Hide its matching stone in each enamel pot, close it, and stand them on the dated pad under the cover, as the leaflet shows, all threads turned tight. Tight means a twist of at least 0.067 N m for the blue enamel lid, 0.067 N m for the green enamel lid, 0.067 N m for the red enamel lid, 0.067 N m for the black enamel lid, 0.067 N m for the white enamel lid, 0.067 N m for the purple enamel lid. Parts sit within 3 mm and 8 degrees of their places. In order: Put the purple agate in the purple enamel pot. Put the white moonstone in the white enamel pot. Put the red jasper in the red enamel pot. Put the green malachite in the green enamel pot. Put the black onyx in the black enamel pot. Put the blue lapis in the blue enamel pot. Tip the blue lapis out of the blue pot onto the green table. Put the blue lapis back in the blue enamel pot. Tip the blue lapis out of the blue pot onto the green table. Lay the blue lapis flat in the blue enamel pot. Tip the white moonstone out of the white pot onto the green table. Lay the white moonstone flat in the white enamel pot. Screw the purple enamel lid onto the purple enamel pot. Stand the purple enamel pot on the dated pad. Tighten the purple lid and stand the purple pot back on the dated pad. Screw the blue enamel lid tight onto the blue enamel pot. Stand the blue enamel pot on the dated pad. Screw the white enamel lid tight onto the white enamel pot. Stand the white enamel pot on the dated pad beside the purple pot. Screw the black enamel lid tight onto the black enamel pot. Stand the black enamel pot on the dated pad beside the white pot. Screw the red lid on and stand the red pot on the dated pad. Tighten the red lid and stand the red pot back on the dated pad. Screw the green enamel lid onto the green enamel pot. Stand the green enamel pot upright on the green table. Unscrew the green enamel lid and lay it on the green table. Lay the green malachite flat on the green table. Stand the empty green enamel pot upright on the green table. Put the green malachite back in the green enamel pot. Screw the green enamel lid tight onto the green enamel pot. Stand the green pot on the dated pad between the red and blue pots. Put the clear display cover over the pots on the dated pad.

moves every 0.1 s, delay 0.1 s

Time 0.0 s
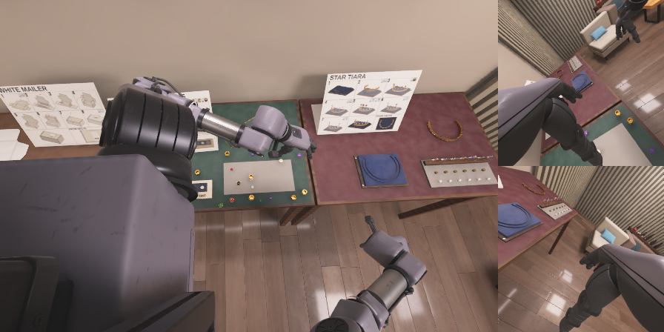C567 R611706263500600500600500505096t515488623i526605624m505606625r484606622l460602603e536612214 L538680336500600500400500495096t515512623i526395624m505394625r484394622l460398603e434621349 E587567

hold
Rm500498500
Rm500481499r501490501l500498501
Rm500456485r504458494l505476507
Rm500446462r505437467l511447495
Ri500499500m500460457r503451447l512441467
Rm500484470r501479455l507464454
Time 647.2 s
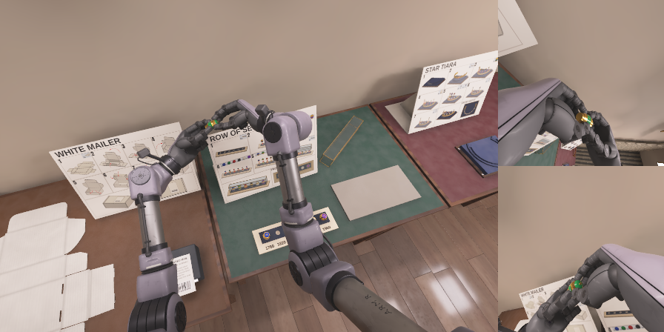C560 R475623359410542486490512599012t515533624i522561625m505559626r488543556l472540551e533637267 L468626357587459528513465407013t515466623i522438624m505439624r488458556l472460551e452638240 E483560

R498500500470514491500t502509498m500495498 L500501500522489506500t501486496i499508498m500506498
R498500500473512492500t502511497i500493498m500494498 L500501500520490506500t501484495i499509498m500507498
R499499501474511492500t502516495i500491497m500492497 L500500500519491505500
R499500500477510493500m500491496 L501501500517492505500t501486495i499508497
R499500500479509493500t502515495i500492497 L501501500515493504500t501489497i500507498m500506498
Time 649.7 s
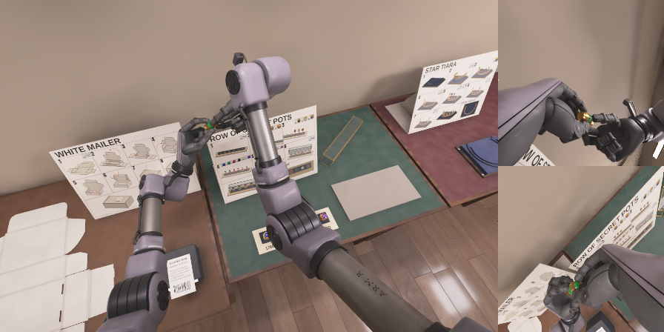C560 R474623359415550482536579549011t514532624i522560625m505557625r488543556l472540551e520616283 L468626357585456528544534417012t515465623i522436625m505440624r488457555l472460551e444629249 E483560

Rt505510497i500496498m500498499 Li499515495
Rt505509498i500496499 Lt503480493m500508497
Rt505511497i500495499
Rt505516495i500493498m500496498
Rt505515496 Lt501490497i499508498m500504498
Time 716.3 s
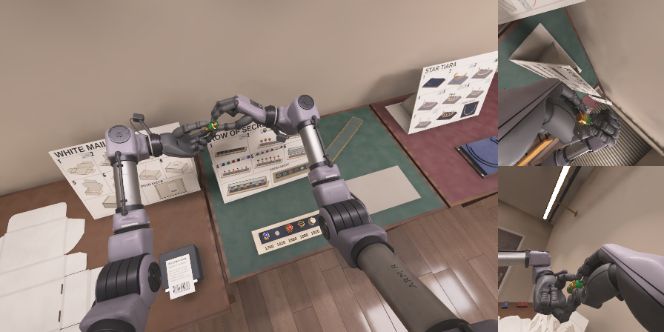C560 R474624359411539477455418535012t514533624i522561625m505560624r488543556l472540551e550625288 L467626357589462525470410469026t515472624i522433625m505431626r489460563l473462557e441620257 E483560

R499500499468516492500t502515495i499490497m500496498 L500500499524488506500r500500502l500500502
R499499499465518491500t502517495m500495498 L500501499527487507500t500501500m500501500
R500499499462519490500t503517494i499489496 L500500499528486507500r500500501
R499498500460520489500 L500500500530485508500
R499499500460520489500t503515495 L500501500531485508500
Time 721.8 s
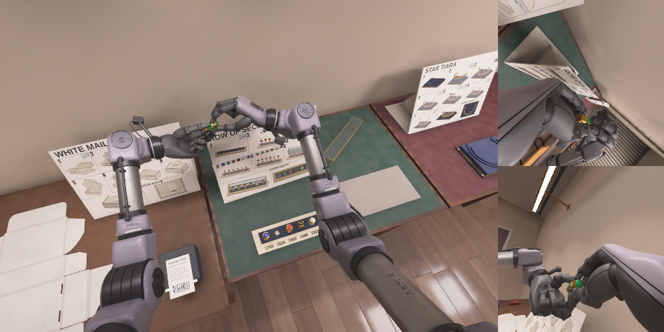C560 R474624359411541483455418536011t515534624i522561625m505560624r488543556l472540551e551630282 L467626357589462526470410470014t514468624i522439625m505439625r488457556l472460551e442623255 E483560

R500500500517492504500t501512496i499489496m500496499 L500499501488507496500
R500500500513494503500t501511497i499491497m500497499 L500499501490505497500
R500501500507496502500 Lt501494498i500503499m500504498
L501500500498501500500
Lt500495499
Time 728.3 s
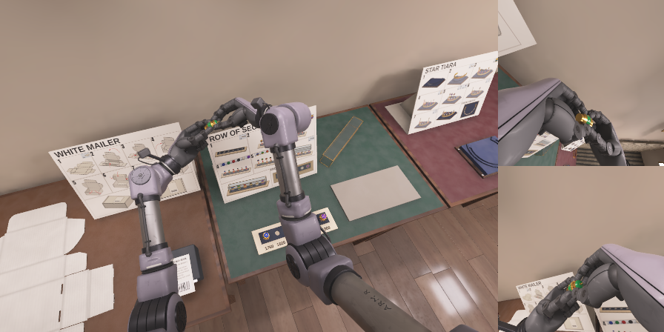C560 R474623358414547481482507598011t515534624i522561625m505560625r488543556l472540551e532634271 L468626357587460528510459409015t515469624i522438625m505440625r488457556l472460551e452638240 E483560

R500501500517492505500t501512496 L499499500486507497500
R501501500514494504500i499491497 L500499500489506497500
R501501500509496503500t501511497m500497499 L499500500493503498500
R501501500504498502500 L500500500497501499500
R500500501501499501500t501512496
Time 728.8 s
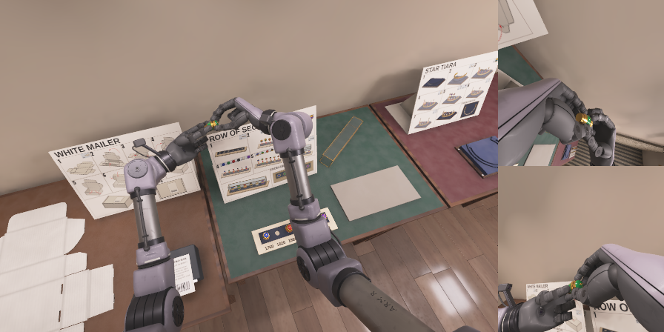C560 R474623358413546483472481594012t515533624i522561625m505560625r488543556l472540551e538638269 L468626357587460528500442419015t515469624i522438625m505440625r488457556l472460551e451636243 E483560

hold
R500500500
Lt501496499i500503499m500502499
Lt499500500i500500501m500501500
Lt500501500i500499500m500499500
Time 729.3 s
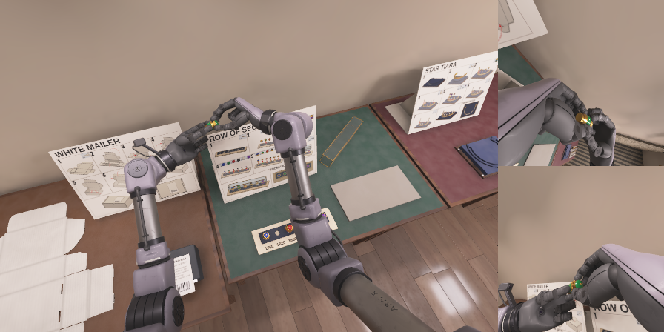C560 R474623358413545482471481594012t515533624i522561625m505560625r488543556l472540551e539638270 L468626357587460528500442418016t515470624i522438625m505439625r488457556l472460551e451636243 E483560

Lm500499500
Lt501501500i500499500m500499500
Rt501508498i500493498m500498499 Lt500501500i500499500m500499500
Lt500504500i500496500m500496500
Lt500503500m500496500
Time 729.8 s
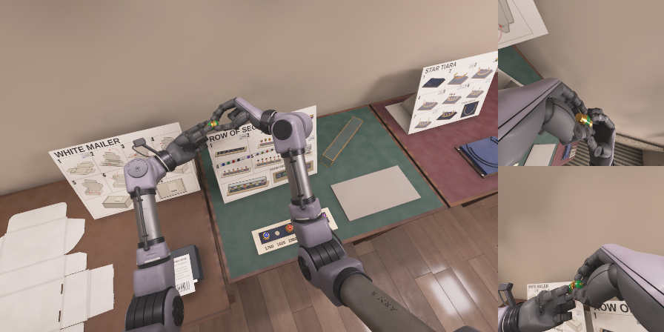C560 R474623358413545482471481594012t515533624i522561625m505560625r488543556l472540551e539638270 L468626357587460528500442418020t515471624i522436626m505437626r488457556l472460551e451636243 E483560

hold
Lm500498500r500501503l500501503
Lr500502506l500501504
Lr500503507l500501504
Lr500501506l500501505
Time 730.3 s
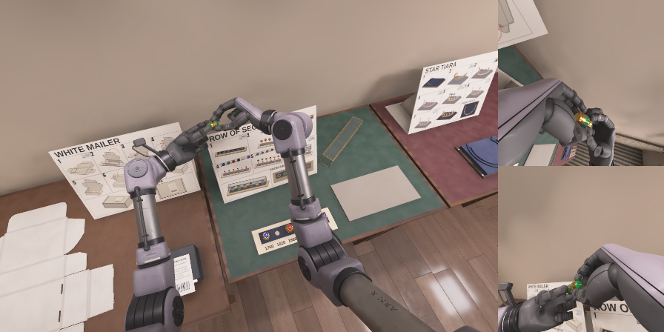C560 R474623358413545482471481594012t515533624i522560625m505560625r488543556l472540551e539638270 L468626357587460528500442418026t515474624i522433626m505433626r489460561l473461555e451636243 E483560

Lr500500504
Ll500501503
hold
L499500500t500503500i500497500m500497500r500500501
R501499501 L498501500t500507500i501493500m500493500
R503499501 L496502499t500509500i501490500m500490500
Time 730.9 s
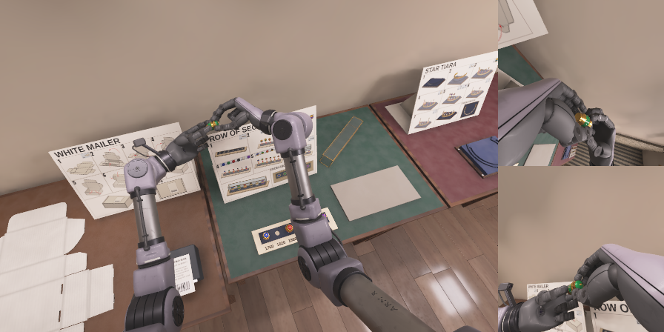C560 R474623358413545482471481594012t515533624i522560625m505560625r488543556l472540551e539638270 L468626357587460528500442418028t515475624i522432626m505432626r489460565l473462559e450636243 E483560

R505498501 L493503498t500508500
R506497501 L489505497
R509495502 L484508496
R513501503498501498500 L482510493500500501500
R517515502494504495500 L485513490500499503500
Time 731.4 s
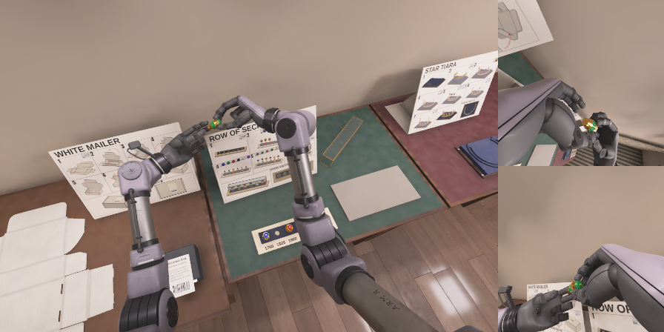C560 R477622359413545482471481594012t515533624i522560625m505560625r488543556l472540551e541638271 L463628356587460528500442418048t515485624i523422626m505422626r489460566l473462559e447636242 E483560

R520527500490506493500 L486515487500497504500
R524532499488508492500 L486517485500496505500
R527533499487509491500t502510497 L485518483501496506500
R529535498486509490500 L485519482501496507500
R532536497486510489500 L484520479500496507500
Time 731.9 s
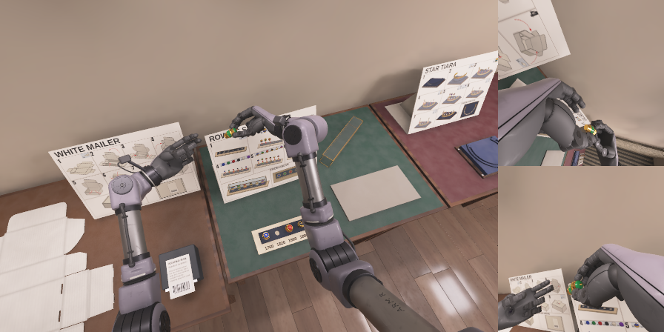C560 R488635360417553483481500598012t515533624i522560625m505560625r488543556l472540551e547640268 L455636349589467532508443418048t515485624i523422626m505422626r489460566l473462559e443641235 E483560

R535537496486512489500t502509498 L484519478500496508500
R538538494486513488500t502511497 L483520475500496509500
R541539493485513488500t502512496i500492497m500497499 L483520472500496509500
R543537493485514488500t502513496i499491497m500496499 L484519471500497509500
R545537492486516487500 L485518469500497510500
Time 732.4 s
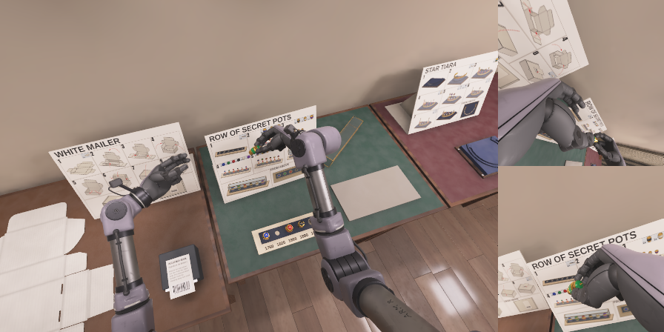C560 R510656357426565485507530595012t515533624i522561625m505560625r488543556l472540551e556645263 L446648336590482539524445420048t515485624i523422626m505422626r489460566l473462559e440648218 E483560

R547536491487517486500m500496498 L486518468500497511500
R549535490487517486500 L487517465500498511500
R551533490487518486500 L488515464501499512500
R550531489488518485500 L490513464501499512500
R551529489490518485500 L491511463500499512500
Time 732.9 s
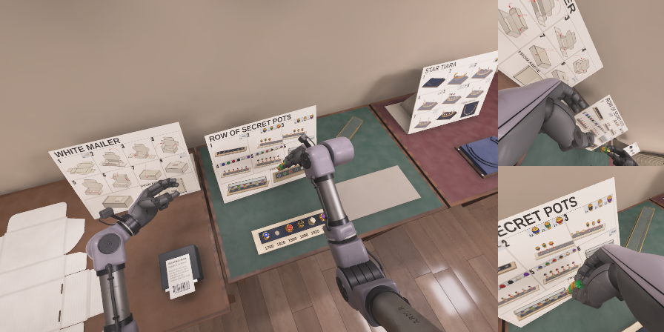C560 R533673353437577489540544581012t515534624i522561625m505560624r488543556l472540551e563646259 L440656320590499543537451421048t515485624i523422626m505422626r489460566l473462559e438651203 E483560

R553528488490519484500 L493509461500500512500
R552524488492519484500t501514496 L496507462501501512500
R552521488492519483500i499490497 L497505462501502512500
R552519488494519483500 L499503462501502512500
R550516490495519483500t502513496 L501501464501503511500
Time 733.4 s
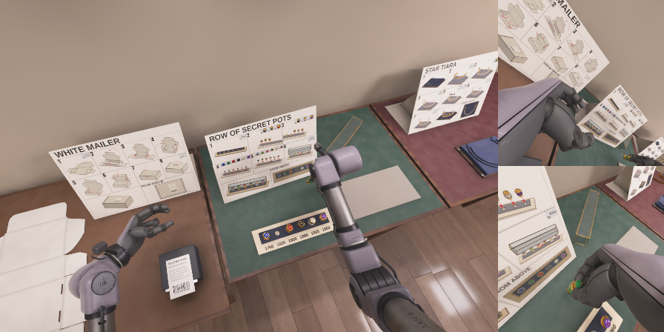C560 R560687347457590493574539554011t514534624i522561625m505560624r488543556l472540551e570647255 L437662300588518543547461421048t515485624i523422626m505422626r489460566l473462559e434651182 E483560

R549513489496519483500 L503499465501503511500
R547510489497518483500t502511497i500492497m500497499 L504497467501504510500
R545508489498517483500 L506495469501504510500
R542505489499516483500t502510497 L507495471501504509500
R538506491500514484500 L507494475501504507500
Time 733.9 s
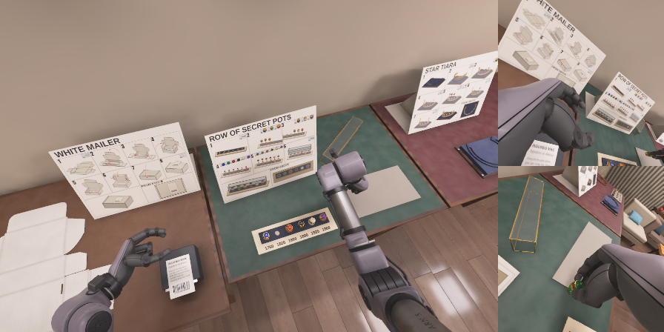C560 R586694342483599497596517524012t514533624i522560625m505560625r488543556l472540551e575647255 L438661282585535539549471418048t515485624i523422626m505422626r489460566l473462559e431647164 E483560

R536510491500513485500t502511497 L507494477501504506500
R525514494500509489500t502512496 L505495483501503505500
R513515497500505494500
R503514500
R499510501t502510497
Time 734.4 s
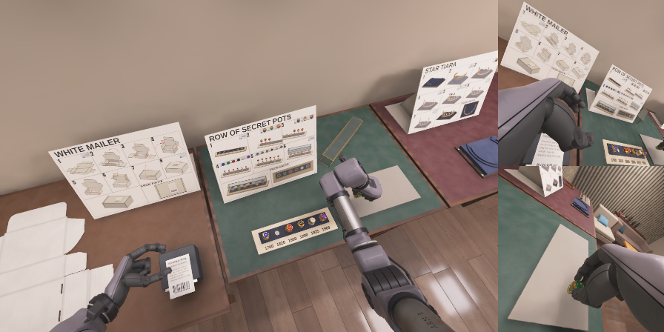C560 R602699338504600498600496505012t515533624i522561625m505560625r488543556l472540551e576646255 L441659272583543535547478415048t515485624i523422626m505422626r489460566l473462559e429642154 E483560

R499506500t502509498i500493498
Rm500498499
R500501500t502510497
hold
hold
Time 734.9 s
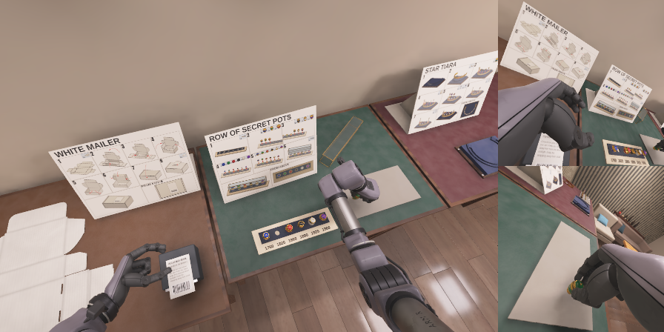C560 R602702338504600498600496505012t515533624i522561625m505560625r488543556l472540551e575646256 L441659272583543535547477415048t515485624i523422626m505422626r489460566l473462559e429642154 E483560

Rt501509498
hold
hold
R500503500500500499500
R500506499
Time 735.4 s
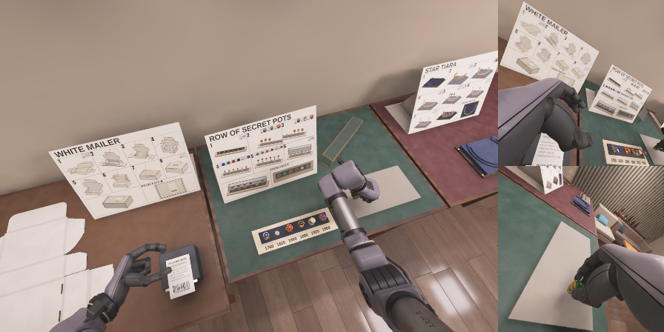C560 R602702338504600498600496505012t515533625i522561625m505560624r488543556l472540551e575646256 L441659272583543535547477415048t515485624i523422626m505422626r489460566l473462559e429642154 E483560

R500508499499500499500t501508498i500494498
R500507500t501507498m500499500
R500506501
R500504501
R500503500
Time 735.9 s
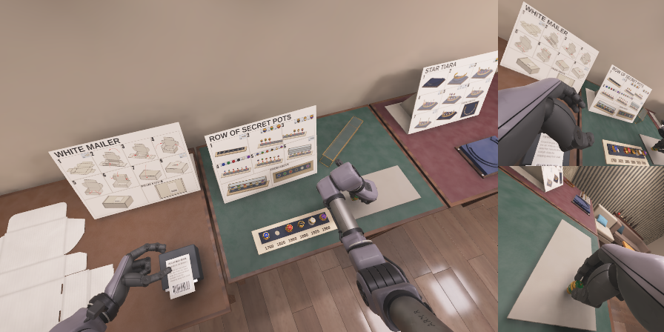C560 R602706338505600497600495505013t515533625i522561625m505560625r488543556l472540551e574646257 L441659272583543535547477415048t515485624i523422626m505422626r489460566l473462559e429642154 E483560

R500502500
R500502500
R500502499500499500500
R499501499500493500500t501508497m500498499
R499501499500485500500t502510497i500493498m500497499
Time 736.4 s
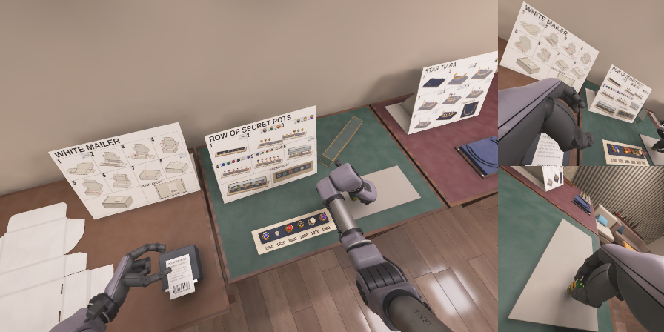C560 R602707338506600497600495506012t515533625i522561625m505560625r488543556l472540551e573646257 L441659273583543535547477415048t515485624i523422626m505422626r489460566l473462559e429642154 E483560

R500501498500476500500t502512496i499492497m500496498
R500501498500470500500t502515496i499490497m500495498
R500501498500465500500t502516495m500494498
R501501498500460500500t502517495i499489497
R501501498500455500500t502515495i499489496
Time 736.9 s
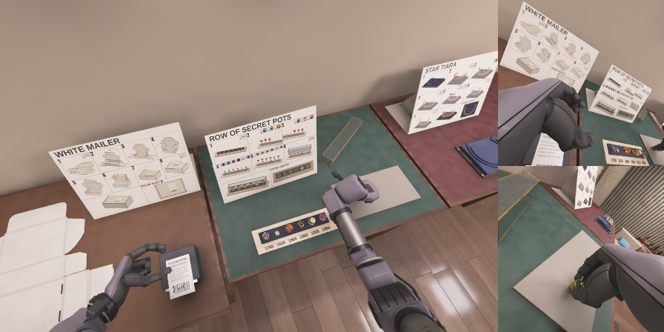C560 R602707338506600500588495546011t515534624i522561625m505560625r488543556l472540551e580649245 L441659272583543535547477415048t515485624i523422626m505422626r489460566l473462559e429642154 E483560

R501501498500453501500t502514495i499490496m500495498
R501501498500451501500t501512496i499491497m500496498
R501501498500449501500t501511496
R501501498501450501500t501513496
R502501498501451501500t502514496
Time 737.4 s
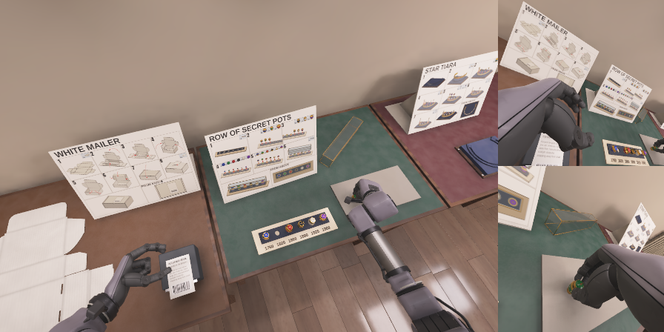C560 R602707337505600503525495597012t515533624i522561625m505560624r488543556l472540551e600643232 L441659272583543535547477415048t515485624i523422626m505422626r489460566l473462559e429642154 E483560

R502501498500454501500t502516495i499490496m500495498
R502501499499455501500
R502501500499457501500
R501501500500458501500t502516495
R500501499500460501500t502518494i499489497m500494498
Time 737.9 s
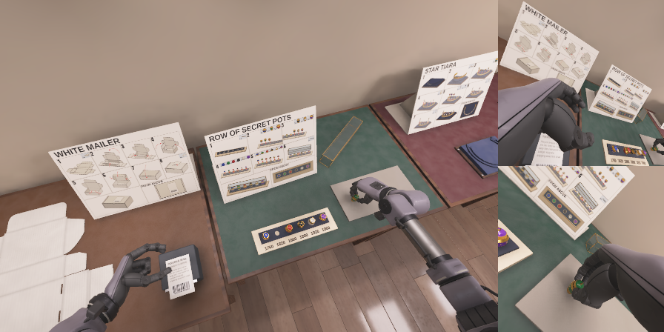C560 R603707337501600506447496585011t515534624i522560625m505560624r488543556l472540551e616631239 L441659273583543535547477415048t515485624i523422626m505422626r489460566l473462559e429642154 E483560

R500500500500463501500
R500500500499469502500i499489496
R499500500499475501500t502516494
R499501499499482501500t502515495i499490496
Rm500495498
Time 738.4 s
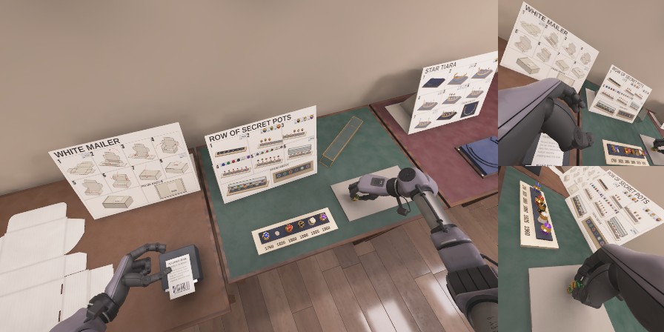C560 R603707337497600506409495541011t515534624i522560625m505560625r488543556l472540551e613628255 L441659273583543535547478415048t515485624i523422626m505422626r489460566l473462559e429642154 E483560

Rt502513496i499491497m500496498
Rt502515495i499490497m500495498 L500500499
hold
Rt502516495m500494498
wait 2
R499499500t502514496m500495498
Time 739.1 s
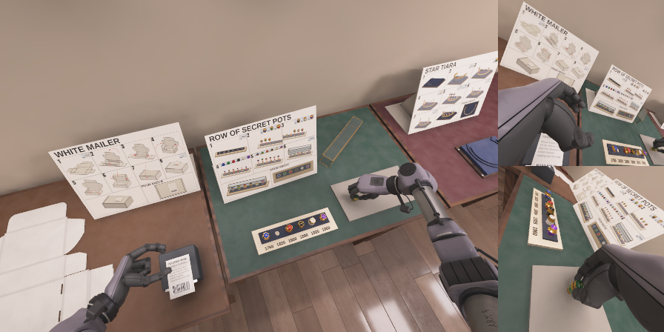C560 R603707337496600505406494534011t515534624i522561625m505560625r488543556l472540551e611628258 L441659272583543535547477415048t515485624i523422626m505422626r489460566l473462559e429642154 E483560

R500497500
R500496500500503500500t502511496i500492497m500496498
R500495500500506500500t502509498i500494498m500498499
R500496500500509500500t502508498
R500498500500512500500t502510497i500493498
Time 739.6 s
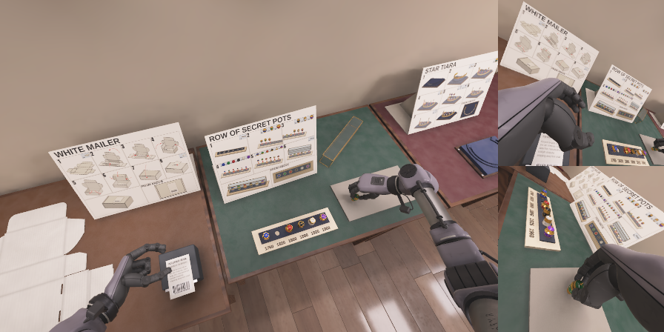C560 R603705337496600505408495539012t515533624i522561625m505560625r488543556l472540551e613628256 L441659272583543535547477415048t515485624i523422626m505422626r489460566l473462559e429642154 E483560

R500500500500520500500
R500500499500528500500
R499501498500535500500t501510497m500497499
R499500499501539500500t501512496i499491497m500496498
R498500500501542500500t502514496m500495498
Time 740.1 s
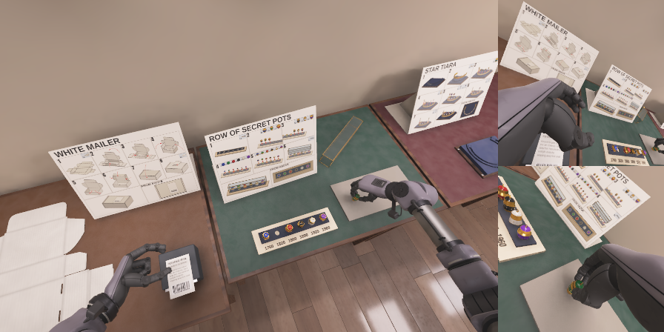C560 R603705337499600505435496576012t515533624i522561625m505560625r488543556l472540551e618628244 L441659272583543535547477415048t515485624i523422626m505422626r489460566l473462559e429642154 E483560

R497500500501541500500i499490497
R497499501501543499500t502515496
R498499501501545499500t502514496
R498500501501549499500t502513496
R499501502501551499500t502512496i500492497m500496498
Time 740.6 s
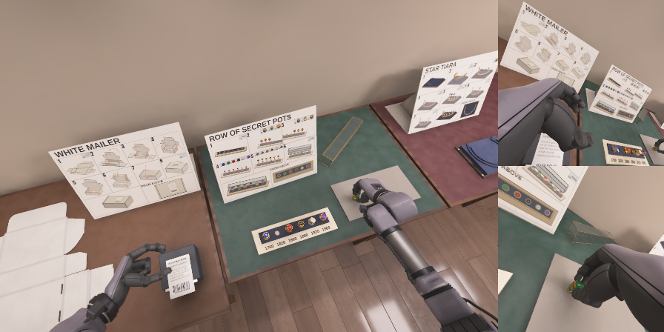C560 R602705337503600504506496600011t515534624i522561626m505560625r488543556l472540551e609638232 L441659272583543535547477415048t515485624i523422626m505422626r489460566l473462559e429642154 E483560

R498500503501550499500t501510497
R499500502500550499500m500497499
R499500502499547499500
R500500502499545499500t502512497
R500499502499541499500
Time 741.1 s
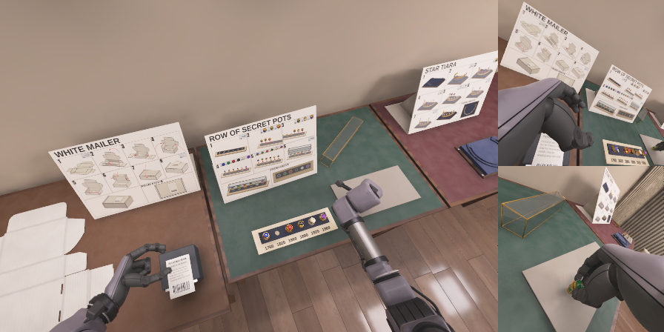C560 R602705338505600501580496560012t514533624i522560625m505560625r488543556l472540551e587648239 L441659272583543535547477415048t515485624i523422626m505422626r489460566l473462559e429642154 E483560

R500499501499537499500
R500500500499531499500t502511497
R499500500499524499500t502510497i500493498
R500500500499517499500t502509497
Rt501508497i500494498m500498499
